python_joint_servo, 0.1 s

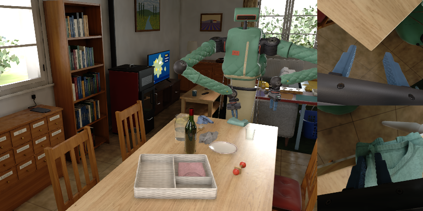R joints 76 21 -130 126 42 -55 -57, 372 39 32, 0 21 -98, -1 98 21, 18. L joints 56 76 -89 139 59 -76 7, 436 331 173, 0 0 -100, -87 -50 0, 50. Torso joints 840. Base. Camera 2613 394 811, -86 -42 -30, -44 90 0
right.servo_j([1.318, 0.359, -2.265, 2.206, 0.725, -0.966, -0.993])
right.gripper.move(0.018)
left.servo_j([0.972, 1.321, -1.551, 2.426, 1.032, -1.324, 0.127])
left.gripper.move(0.050)
torso.move(0.840)
base.move(0.000, 0.000, 0.000)

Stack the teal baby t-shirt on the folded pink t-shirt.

right.servo_j([1.341, 0.371, -2.259, 2.234, 0.741, -0.974, -0.993])
base.move(0.000, 0.000, 0.001)
